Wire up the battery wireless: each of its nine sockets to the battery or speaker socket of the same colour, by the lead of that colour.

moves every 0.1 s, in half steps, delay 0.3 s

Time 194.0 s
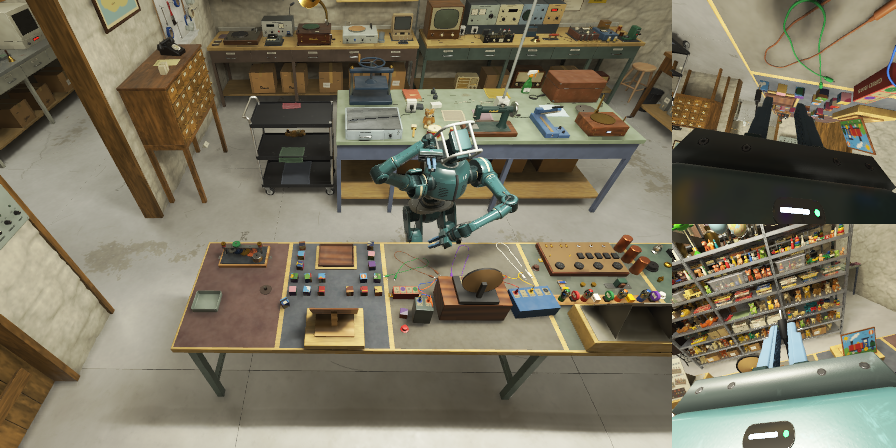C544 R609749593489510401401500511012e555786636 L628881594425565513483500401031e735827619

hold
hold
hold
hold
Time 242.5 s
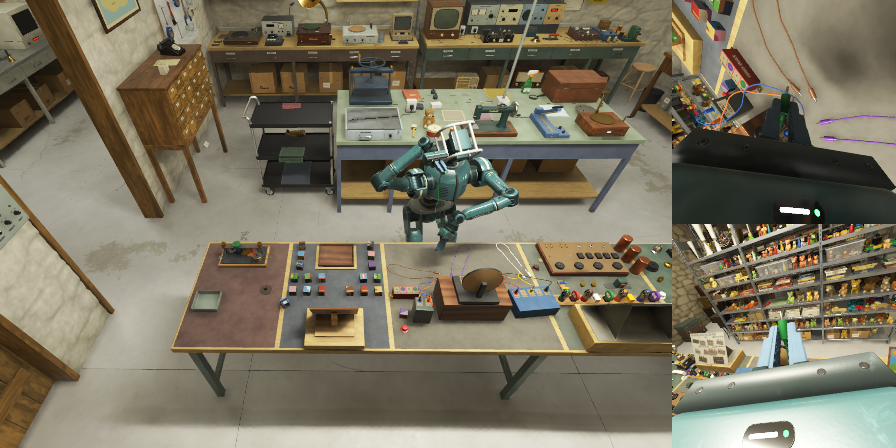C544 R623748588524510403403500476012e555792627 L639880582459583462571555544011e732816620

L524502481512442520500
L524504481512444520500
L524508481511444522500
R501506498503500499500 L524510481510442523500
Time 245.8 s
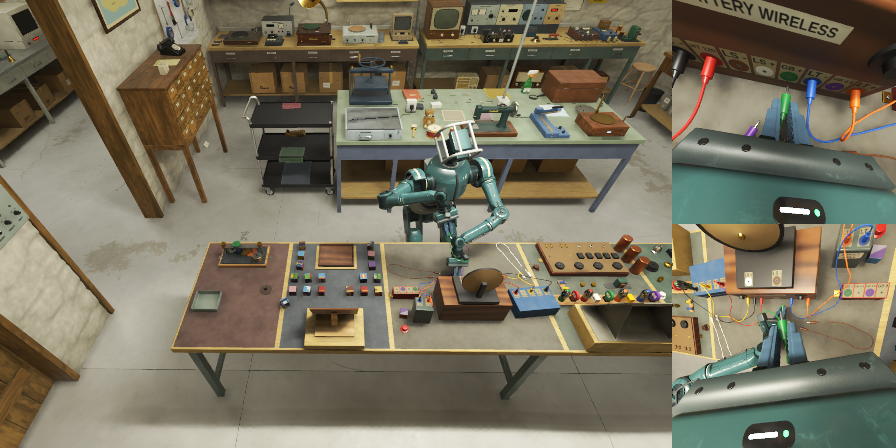C544 R638826562527590465405519476012e562809610 L665910550498574433400501503011e730851621

L501500489
hold
hold
hold
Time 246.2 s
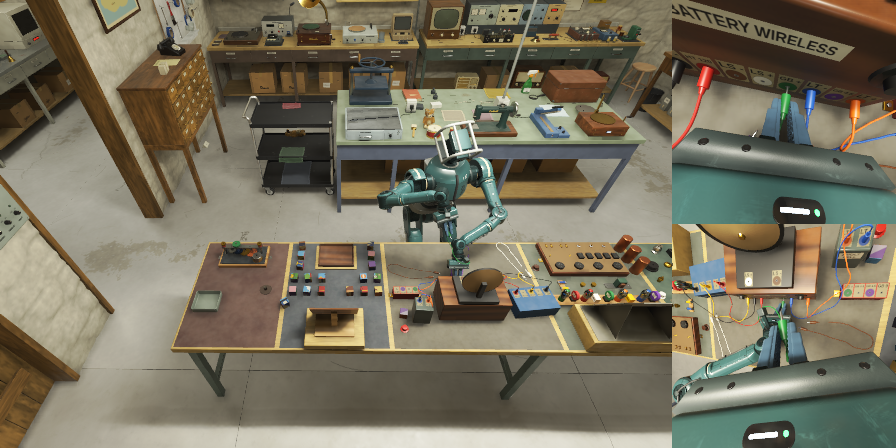C544 R638825562527590464405519476012e562809610 L665910546499575434400500502011e728851621

hold
L501496489
L500496482
L500496478
L499496475
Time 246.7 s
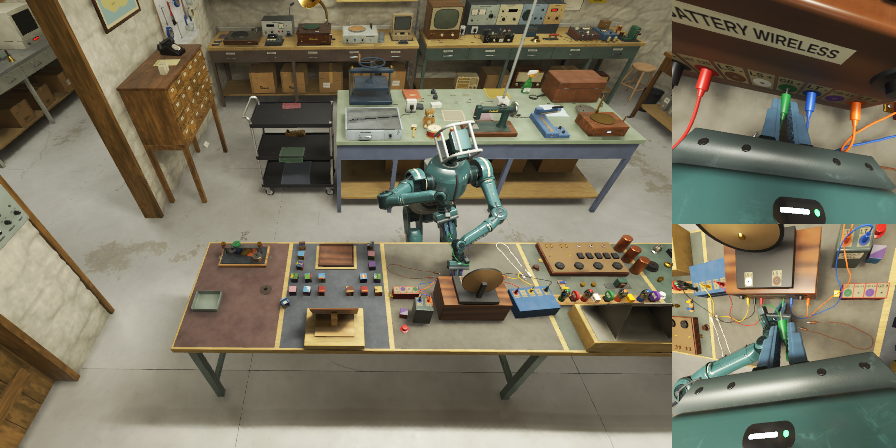C544 R638826562527590465405519476012e562809610 L665910546499575434400500503011e727851621

L501496467
L501496460
R499504493
L501494476
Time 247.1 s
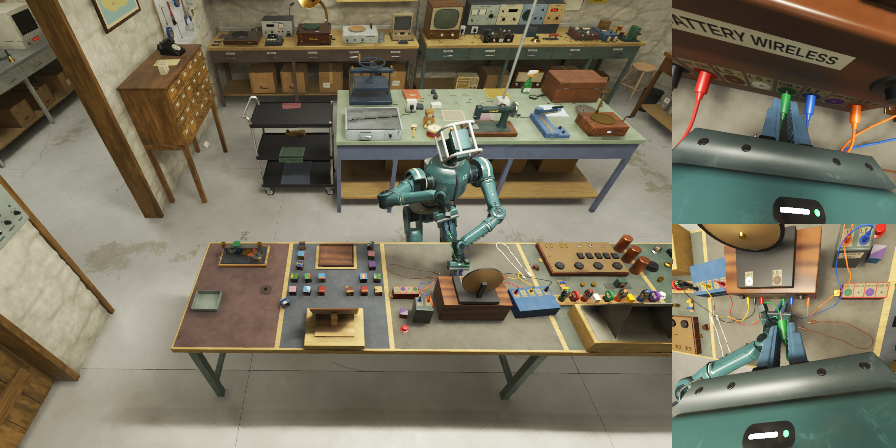C544 R639825563527589464405519476012e562809610 L665910545499576435400501502011e725851621

L501492485
L503492495
L502492501
L501492507
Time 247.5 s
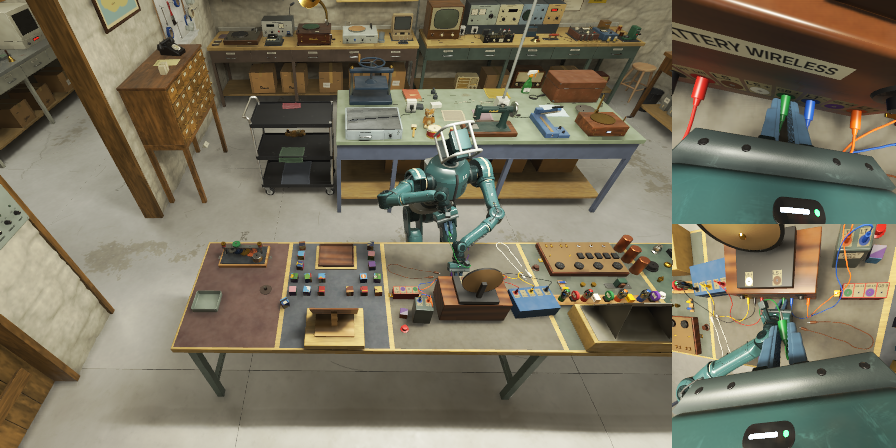C544 R639825563527589464405519476012e563809610 L664911543499577436400501502011e724851621

L501492507
hold
hold
L501498503500500500500
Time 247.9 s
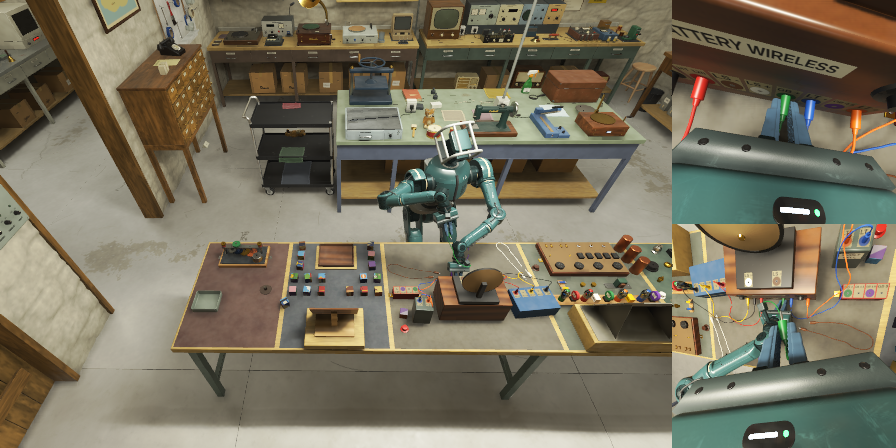C544 R638826562527590465405519477012e562809610 L665911543498576434400500503011e725852621

hold
hold
L501498503
L500500500
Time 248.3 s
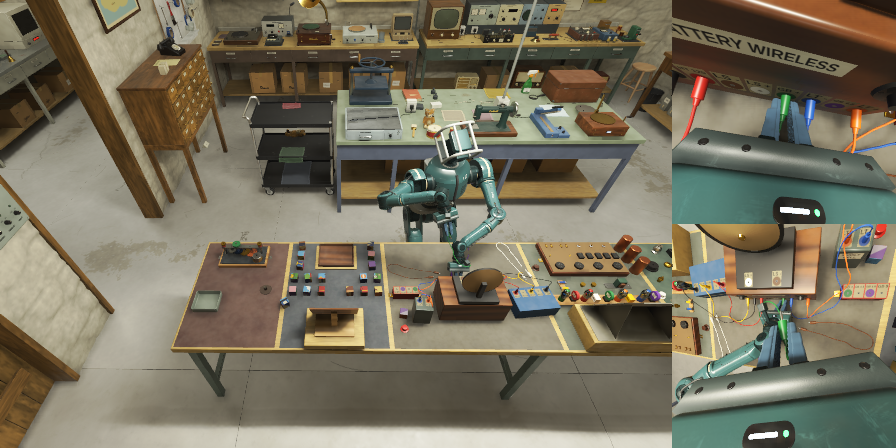C544 R638826562527590465405519476012e563809610 L665911543498575434400500503011e725852621

hold
hold
hold
L500500500500500500511
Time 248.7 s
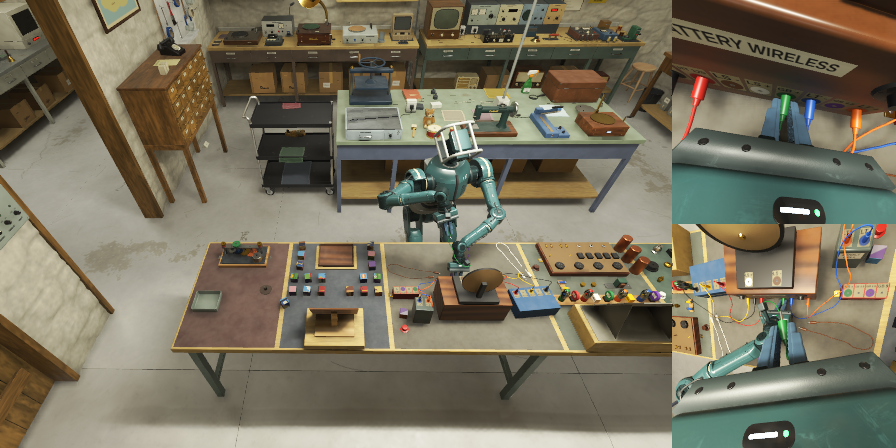C544 R639826562527590465405519476012e563809610 L665911543498575434400500503011e725852621

hold
hold
hold
R498502499503502499500 L500496504
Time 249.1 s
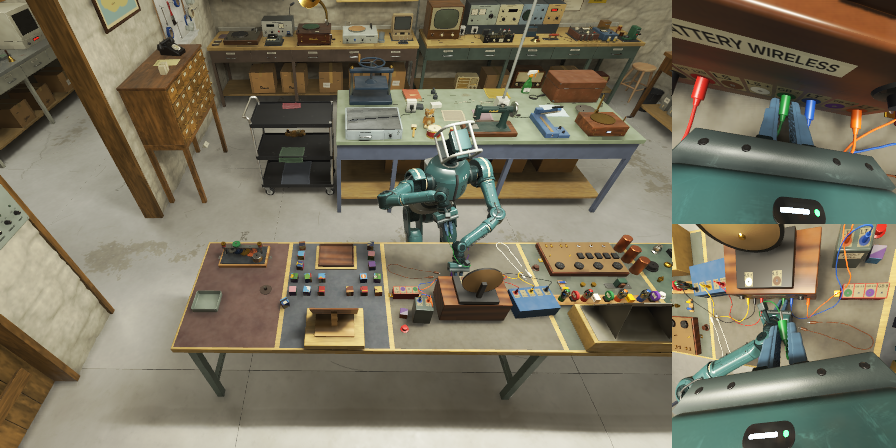C544 R638826562527590465405519476012e563809610 L665911543498575434400500503019e725852621

R493510496510510494500 L502482514498500499500
R486522493515518488500 L502468526
R477540488525530482500 L501454537
R468552483533540476500 L500444543
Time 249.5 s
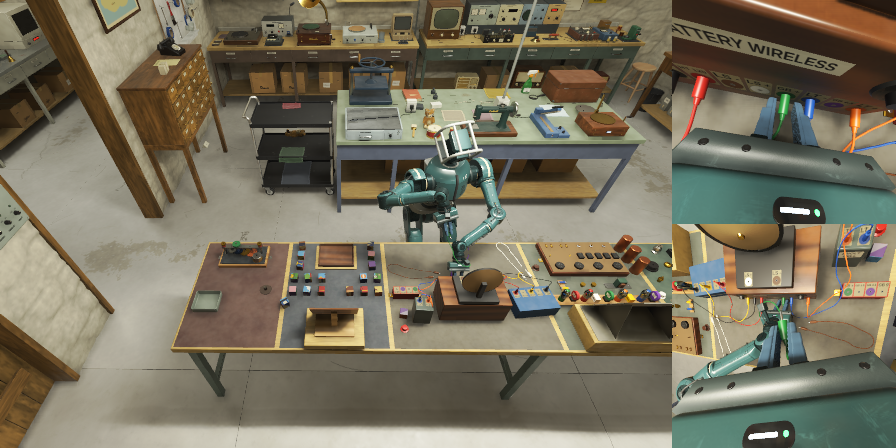C544 R638826562527590466405521478012e562809610 L665910544498575434400500503022e725852621

R461562480536544474500 L502436548
R458566476539546473500 L505432552500498500509
R457568475539546473500 L513432552504498502500
R455570474537546472500 L527436548507496504500
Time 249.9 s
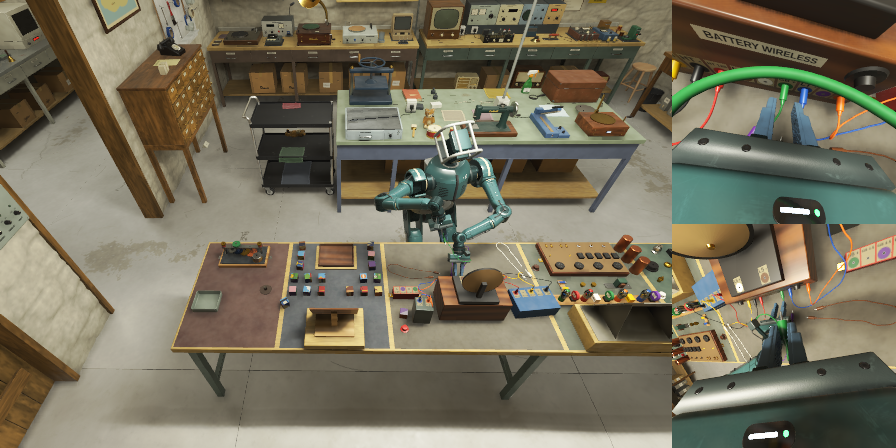C544 R634834560533591475406534503012e559814611 L665901551498575433400501503022e732847621

R454574472537546472500 L549444539510492507500
R450576470539546473500 L567452532512488508500
R451578468539546473500 L575456530513488509500e571470523
R453574469537546472500 L573456529513488509500e569470527
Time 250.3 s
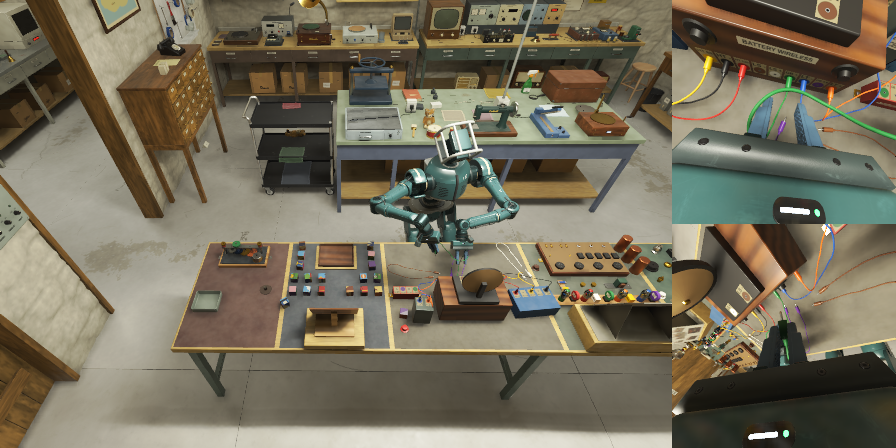C544 R623850553548587489427546550012e553823615 L669885563498576435400498501031e740841621

R453570469536546474500 L573454529512488508500e561480530
R451568468538548475500 L578456527512488506500e561484534
R442564468537548476500 L596448532513482505500e569472540
R509488509497498501500e500498500 L495496506499502502497 B500500500
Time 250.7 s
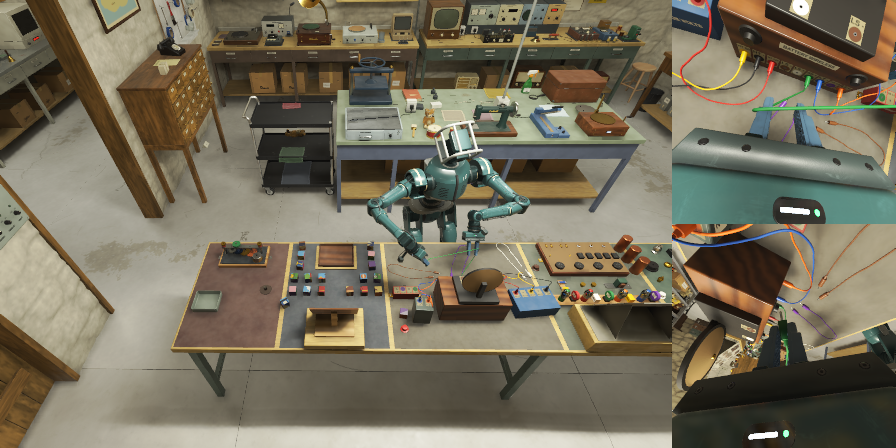C544 R614867547563577495460538583013e550830619 L683875569496581442401490493029e755835626

R551462527 Le455522474
hold
R497504501499498502500
R504496502
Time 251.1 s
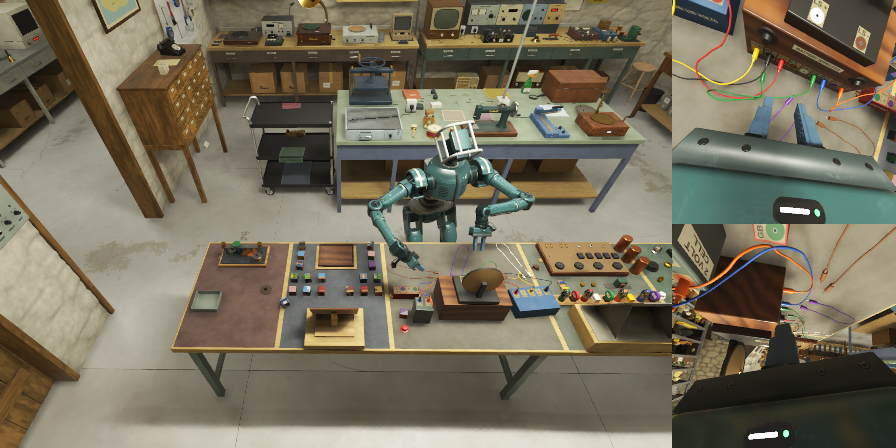C544 R613871546570571496473531591000e550834619 L686872572492583445401486493027e763833630

hold
hold
hold
hold
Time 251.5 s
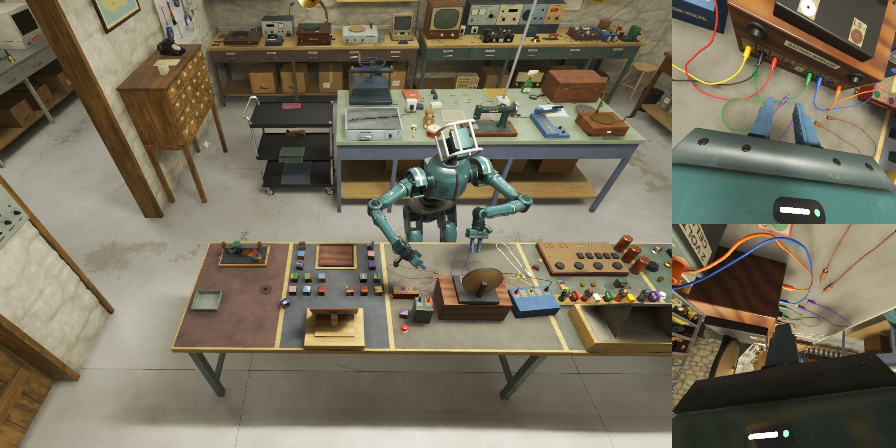C544 R613872545569572496472531591000e550831618 L686873571493583445401487493027e759835628

hold
hold
hold
hold
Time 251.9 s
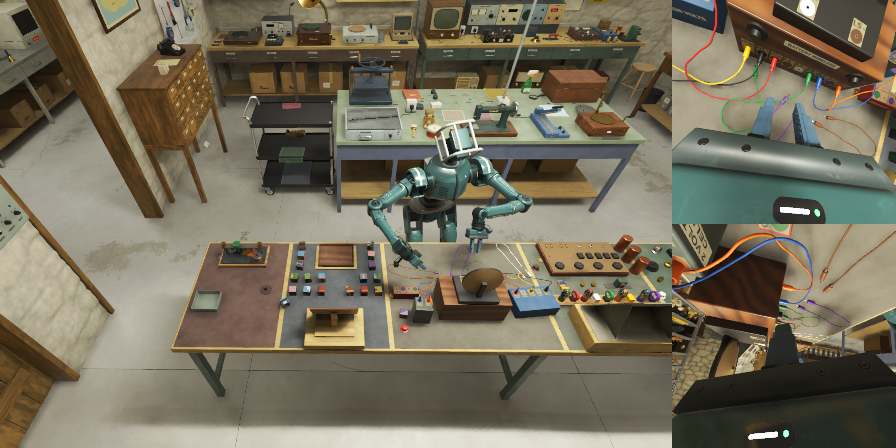C544 R613872545569572496472531591000e550831618 L686873571493583445401487493027e759835628

hold
hold
hold
hold
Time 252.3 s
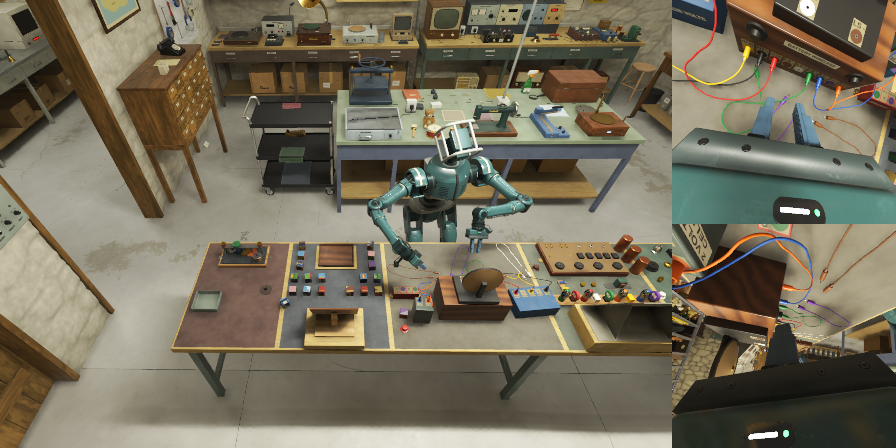C544 R613872545569572496472532591000e550831618 L686873571493583445401487493027e759835628

hold
hold
hold
hold
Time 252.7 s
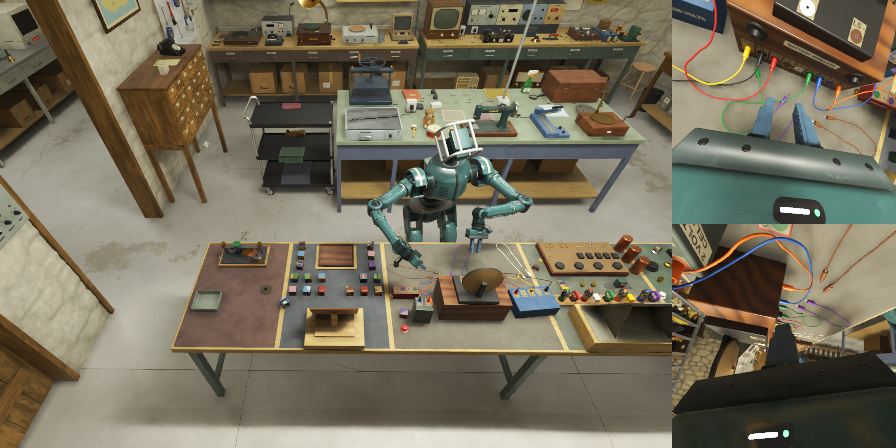C544 R613872545569572496472532591000e550831618 L686873571493583445401487493027e759835628

hold
hold
hold
hold
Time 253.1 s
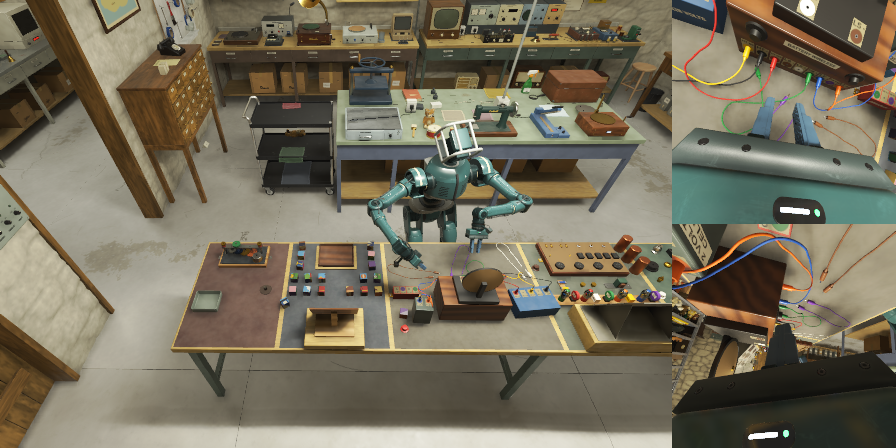C544 R613872545569572496472532591000e550831618 L686873571493583445401487493027e759835628

R513496509494496508500 L508502497
R530490520487490516500 L517502498
R550484535481484528500 L529502497
R564484547473480540500 L539504495
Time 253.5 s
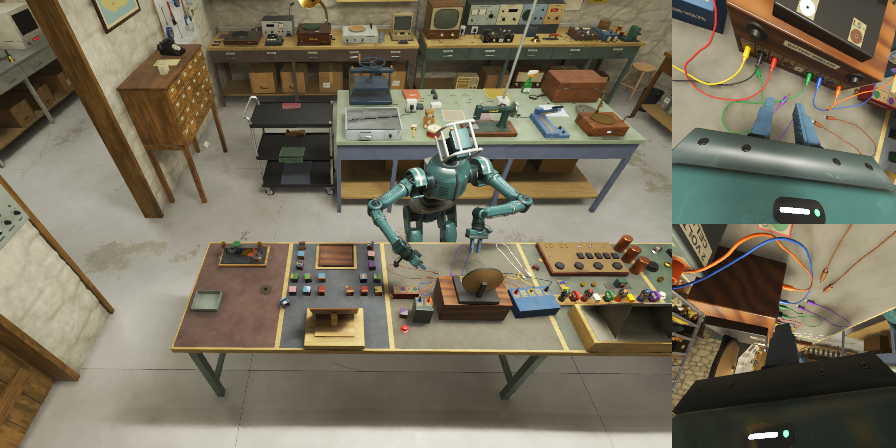C544 R613872546568573496471532590000e550831618 L686873571493583445401487493027e759835628

R573486551467476546500 L550506495
R574488552467474546531 L557506494500500500504
R574494552467476546500 L563506492
R575500550467476546500 L565506491
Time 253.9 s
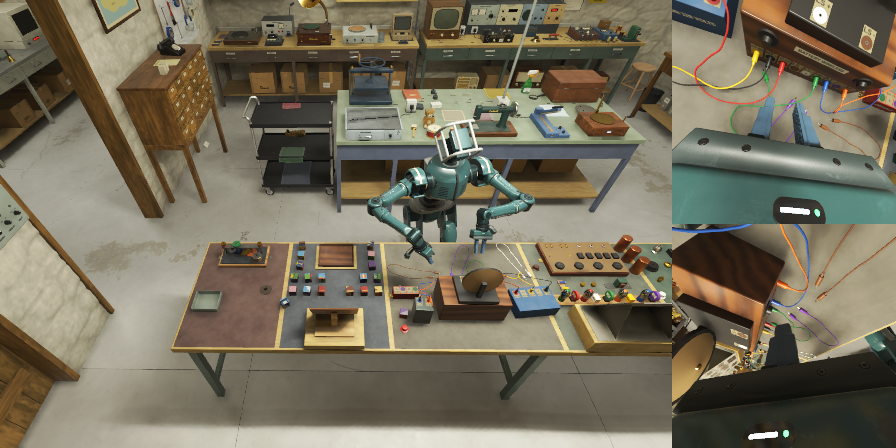C544 R624869554550586490452537579000e550828618 L693874570493583445401487493027e764835631

R575510550467476546500e573472441 L565506491
R575524550467476546500e591472437 L565506491
R574544548467476546500e613482435 L567506492
R571564546470476545500 L565506493
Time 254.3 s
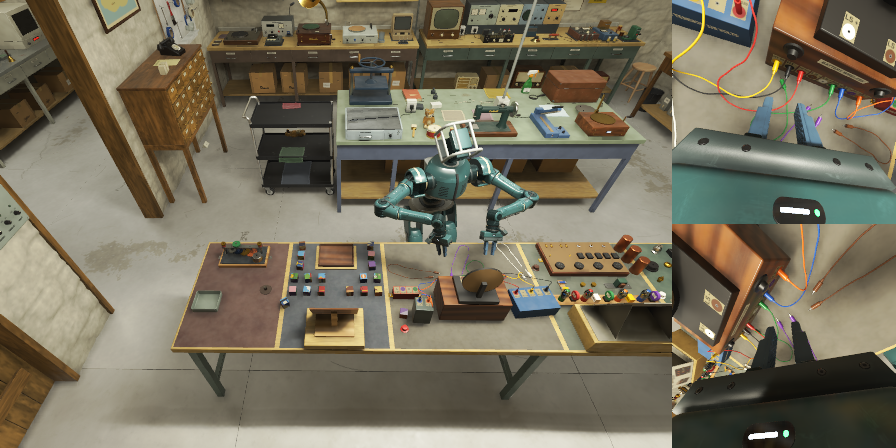C544 R641868565520594473426533559026e559823610 L707875568493583445401487493031e773836638

R564582542473478540500 L558506492
R556590536476482533500 L550506495
R548596529478484529500e620542477 L539504495
R540596523483486525500 L530504495
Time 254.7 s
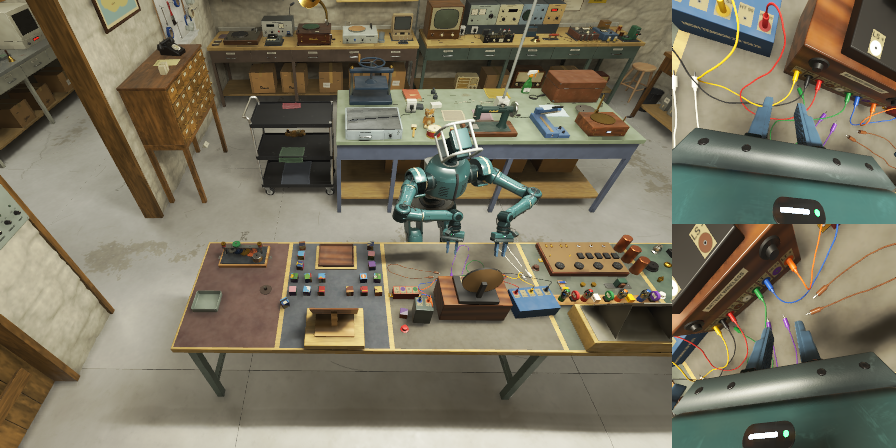C544 R657880575495588452409515538031e582819596 L721876566493583445401487493031e780837646

R523582508490492515500 L522502498
R506564492497496505500 L514502498
R499540488500498500500 L508500497
R497522492 L505500498
